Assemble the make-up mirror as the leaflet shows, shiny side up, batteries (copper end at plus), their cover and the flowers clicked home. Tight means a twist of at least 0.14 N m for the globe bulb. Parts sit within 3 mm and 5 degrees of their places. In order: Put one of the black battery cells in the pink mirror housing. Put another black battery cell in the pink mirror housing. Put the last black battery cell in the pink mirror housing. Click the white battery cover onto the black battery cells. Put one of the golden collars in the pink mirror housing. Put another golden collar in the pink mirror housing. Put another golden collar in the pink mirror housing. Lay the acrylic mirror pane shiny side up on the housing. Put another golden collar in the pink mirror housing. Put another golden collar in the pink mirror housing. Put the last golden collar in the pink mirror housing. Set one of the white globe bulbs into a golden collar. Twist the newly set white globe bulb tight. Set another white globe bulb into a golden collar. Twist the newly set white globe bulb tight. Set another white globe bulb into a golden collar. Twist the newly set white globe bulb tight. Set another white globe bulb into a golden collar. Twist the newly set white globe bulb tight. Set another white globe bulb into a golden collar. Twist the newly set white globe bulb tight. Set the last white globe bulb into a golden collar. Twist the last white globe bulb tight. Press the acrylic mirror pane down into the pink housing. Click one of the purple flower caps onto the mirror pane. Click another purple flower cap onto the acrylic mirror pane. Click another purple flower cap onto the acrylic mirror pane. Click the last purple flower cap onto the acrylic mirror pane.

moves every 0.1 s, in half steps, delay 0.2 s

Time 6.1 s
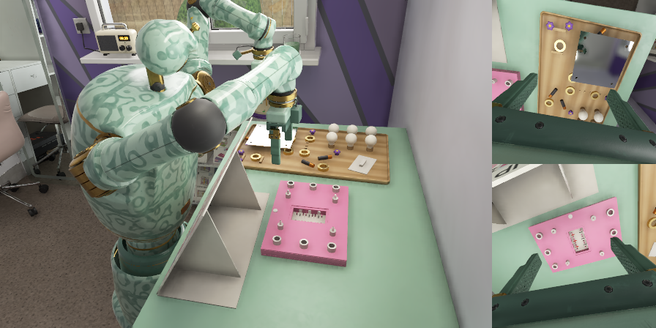C532 R517618451500600499534501594110e476566391 L509617541499600500534500594110e458550590

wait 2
L504498499498500498500
L513498499497498493500
R498498500 L520498501496498489500
L527498500493496484500
L535494498492496480500
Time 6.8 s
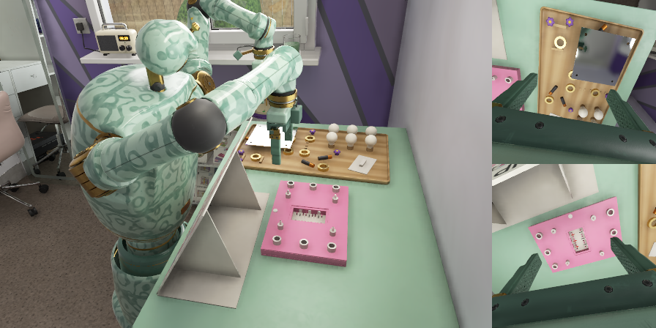C532 R517618451500600499534501594110e476566391 L511617541503600499533500594110e458550591

L544492496491496475500
R500500500 L553488494488496471500
L559482493485494468500
L566476490482494463500e497528520
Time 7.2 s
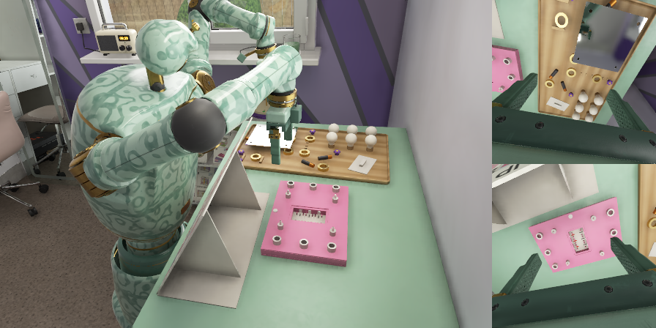C532 R517618451500600499534501594110e476566391 L520616540518598493530501595110e458554594

L571468487481496459500e499530520
L575458486480498454500e501536523
L576446482476500451500e504542526
L575436478473502449500e508548527
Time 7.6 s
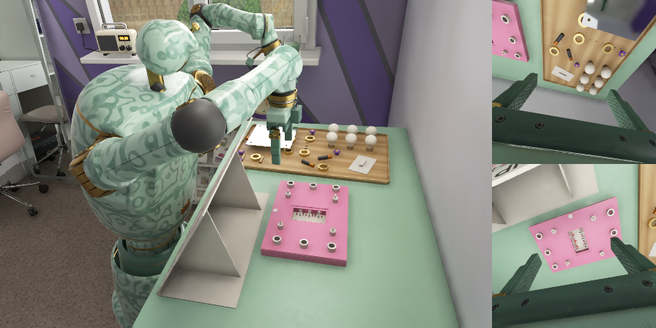C532 R517618451500600499534501594110e476566391 L534611538544588482528506596110e458560598

L572424473471506446500e511550525
L564410470470510442500e513552524
L555400467471512440500e518552521
L540388462469518438500e522556519
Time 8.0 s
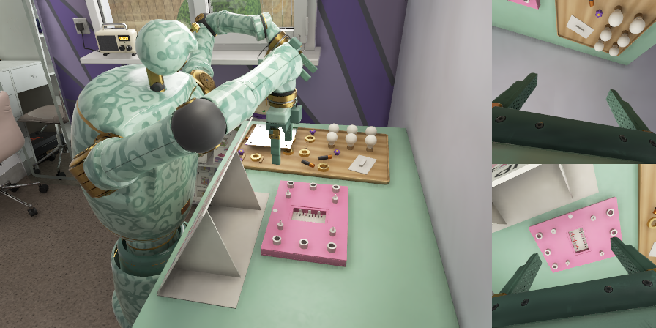C532 R517618451500600499534501594110e476566391 L550597533571562465534513593110e460569603

L524382458469524438500e525556516
L504374458470528434500e526556512
L481374457472534432500e524552510
L457380453477540429500e529552507
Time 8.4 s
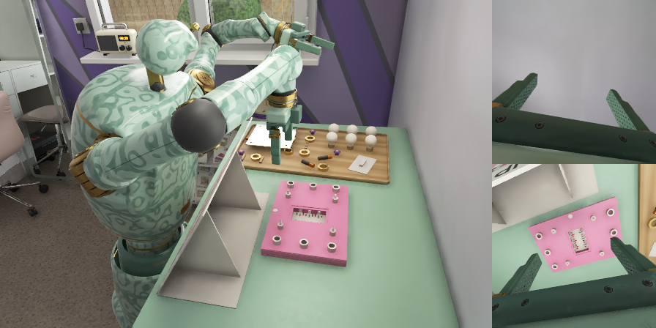C532 R517618451500600499534501594110e476566391 L557574524582517445553513584110e465580607

L435392450484544429500e536550502
L416410448491548430500
L398430446498552430500e547540492
L383456445505554431500e547534490
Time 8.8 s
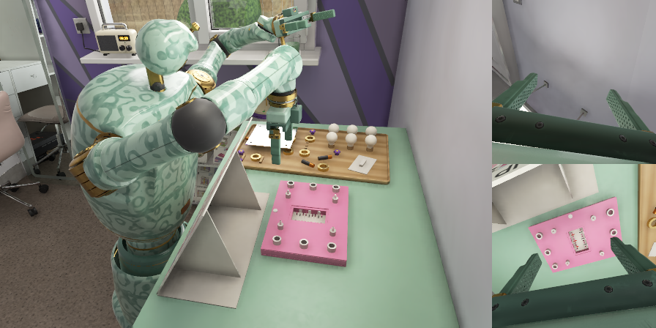C532 R517618451500600499534501594110e476566391 L548551514559472424577491563110e470590608

L377488445515554434500e550526487
L377518447523554437500e551520485
L382544452530554439500
L394568459538550443500
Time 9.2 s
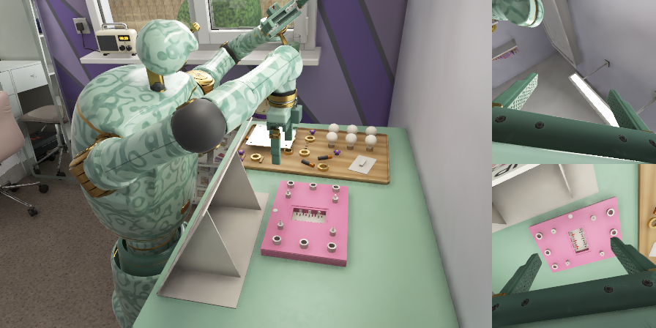C532 R517618451500600499534501594110e476566391 L523544503508461408581449529110e479597607

L407590466545548445500
L425604477553542448500
L447610490558536454500e547486474
L469610501561528457500
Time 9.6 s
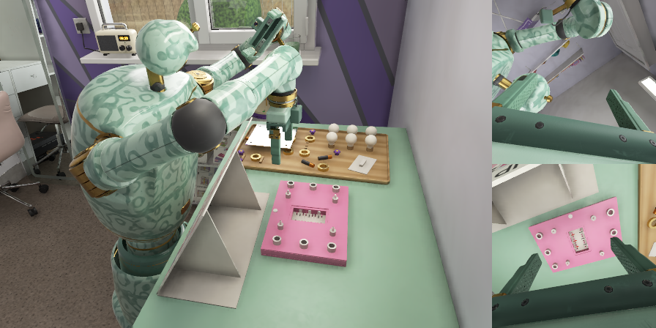C532 R517618451500600499534501594110e476566391 L503560495464493407556419484110e490600602

L485606511563522459500e534464477
Re500502500 L504600517564514463500e526460477
L518586527563508465500e526462477
Re498498500 L525572532561502469500e525466473
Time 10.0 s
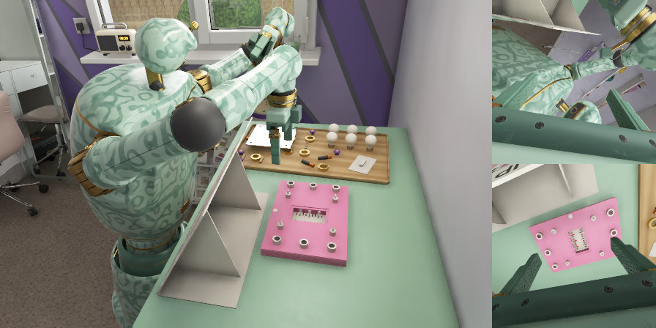C532 R517618451500600499534501594110e476566391 L497583496453544424524423440110e499596597

L533558536558496472500e520464476
L536544539555490474500
L536530539550486477500
L533518536546484478500
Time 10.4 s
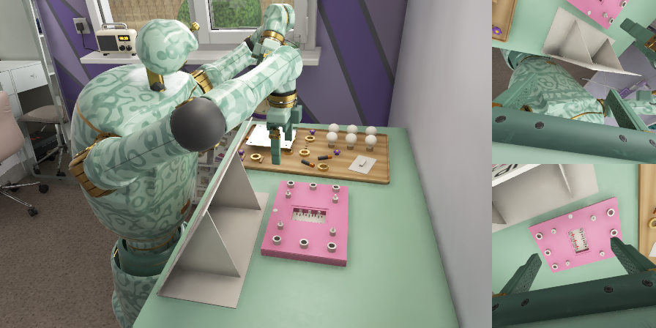C532 R517618451500600499534501594110e476566391 L504597503466581452511452413110e504589592

L531510534541482481500
L528504531535482481500
L522498528530482484500
L519494525526482485500
